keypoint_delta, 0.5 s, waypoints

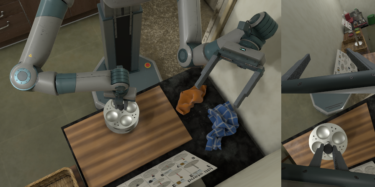R -37 1173 495, 0 100 0, 99 0 -11, 30. L 267 756 368, -56 29 -77, -67 40 63, 128. Camera 1355, 4 90 43, 100 -4 0

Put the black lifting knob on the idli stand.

R500508501530499496471499503 L500500500
